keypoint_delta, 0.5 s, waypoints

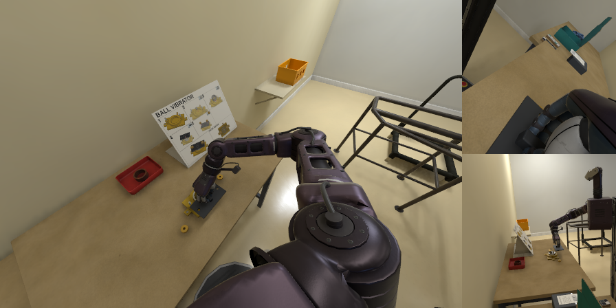R -87 542 261, 0 100 0, -59 0 -81, 9, tips 13 28 104, 20 49 105, 5 49 105, -8 34 48, -18 34 43. Base. Head -34 49. Camera 639, 0 75 66, 100 0 0

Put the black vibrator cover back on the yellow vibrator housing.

R454508539496500493506499507t502517493i498490496m499493496r499501499l500501499 E501500
